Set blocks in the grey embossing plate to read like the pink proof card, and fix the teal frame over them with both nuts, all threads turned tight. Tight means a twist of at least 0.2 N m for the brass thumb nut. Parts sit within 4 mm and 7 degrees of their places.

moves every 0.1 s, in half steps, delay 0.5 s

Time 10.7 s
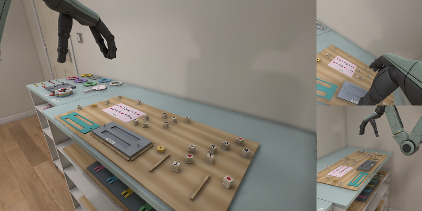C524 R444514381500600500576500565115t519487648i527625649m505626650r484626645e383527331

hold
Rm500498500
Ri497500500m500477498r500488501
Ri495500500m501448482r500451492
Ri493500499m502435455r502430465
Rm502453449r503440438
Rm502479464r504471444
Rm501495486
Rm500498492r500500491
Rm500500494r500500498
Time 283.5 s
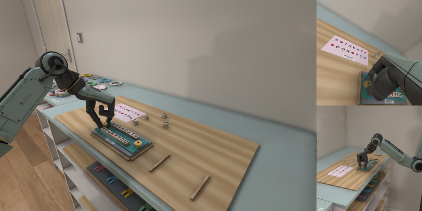C524 R445578392500600501591500543005t507538646i523570650m508554576r487551567e389562307

hold
hold
R496516492496482502500t508527489i504472485m500500501r500500501
R498516492496466502500t506512496i501488494m500499506r500498505
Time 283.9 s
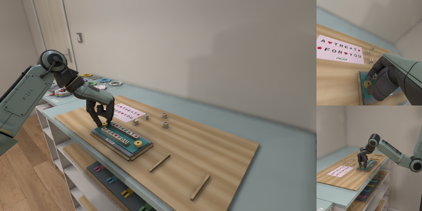C524 R446576392500600501598499518000t515544646i524565649m508554576r487551567e390561312

R498516492496476500500t504495501i498508500m500500507r500499506
R498514494t502488502i497516501m500498510r500497509
R498502494498498502500t502486503i497518502m499500505r500498508
R500490496498494502500t501484504i497518503m499501504r500499506
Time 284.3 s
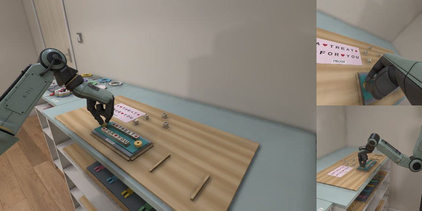C524 R446576392501600502598499518000t515544646i523565649m508554576r487551567e390561311

R500488500500470500500i499506501m500500503
R500492500500444500500t500499500i500499500m500500503
R500498498500432500500t500503499
R500500500502432500500m500500501
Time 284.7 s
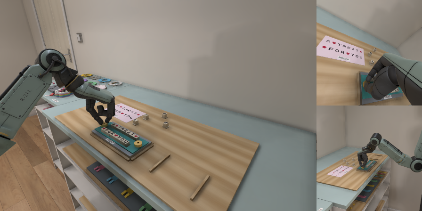C524 R446576392500600501595499532001t519542646i522573649m508552585r487549575e390562309

R502500500502432500500i500498500
R502500500500436500500
R500498500502460500500
hold
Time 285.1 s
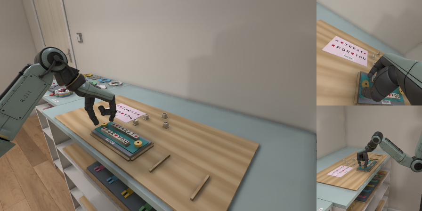C524 R445575391500600499581501558020t520529649i520583650m508553589r487548580e390562305

hold
R500500500
R500502500
R500510500
